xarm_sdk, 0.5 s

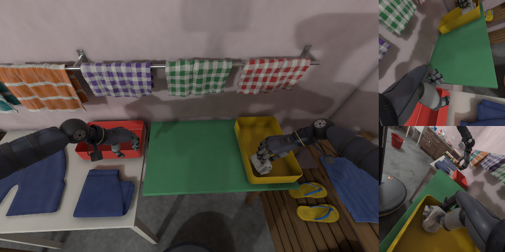R 465 -307 911, -1 17 -99, -5 98 17, 8, tips 16 38 123, 22 61 125, 4 61 125, -13 56 122, -28 57 109. L 488 240 943, 0 0 -100, -61 79 0, 38, tips 15 -21 124, 21 -74 125, 4 -73 125, -13 -74 121, -28 -75 109. Base. Head 0 50. Camera 127 0 1530, 64 0 -77, 0 -100 0
right.set_servo_cartesian([464.8, -307.4, 910.8, 170.2, 0.0, -177.3])
right.set_gripper_position(68)
right.move_thumb(15.9, 38.5, 123.1)
right.move_index(21.5, 60.8, 125.4)
right.move_middle(3.9, 61.4, 125.2)
right.move_ring(-13.0, 55.6, 122.2)
right.move_little(-27.7, 56.8, 108.7)
left.set_servo_cartesian([488.1, 239.5, 942.8, -179.9, -0.1, -142.4])
left.set_gripper_position(333)
left.move_thumb(15.3, -20.6, 124.3)
left.move_index(21.0, -73.6, 125.2)
left.move_middle(4.2, -72.9, 125.3)
left.move_ring(-12.6, -73.6, 121.3)
left.move_little(-27.9, -75.3, 109.5)
base.move(0.0, 0.0, 0.0)
head.move(0.0, 50.1)

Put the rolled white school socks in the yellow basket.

right.set_servo_cartesian([466.4, -325.4, 894.2, 170.7, 0.0, -177.3])
right.set_gripper_position(5)
right.move_thumb(17.4, 57.0, 115.5)
right.move_index(20.6, 48.2, 121.1)
right.move_middle(4.4, 55.4, 123.1)
right.move_ring(-12.9, 55.0, 122.1)
right.move_little(-27.6, 56.7, 108.7)
left.set_gripper_position(332)
left.move_thumb(15.5, -20.3, 124.4)
left.move_index(21.0, -73.7, 125.2)
left.move_middle(4.2, -72.7, 125.3)
left.move_ring(-12.6, -73.4, 121.3)
base.move(-0.1, 0.0, 0.0)
head.move(0.1, 50.1)
